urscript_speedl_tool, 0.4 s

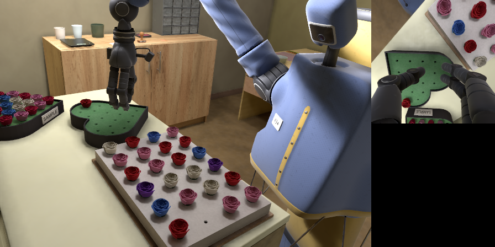R -160 347 834, -1 100 -2, -16 -2 -99, 36, tips 0 -30 176, 15 29 178, -15 29 178. Base. Camera 1256, 3 44 90, 100 -8 0

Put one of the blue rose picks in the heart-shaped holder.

speedl(in_tool([0.188, 0.107, 0.018, 0.01, 0.01, -0.08]), a=5)
rq_move(194)
set_thumb([0.000, 0.000, 0.000])
set_index([0.000, 0.000, 0.000])
set_middle([0.000, 0.000, 0.000])
set_base([0.000, 0.000, 0.000])
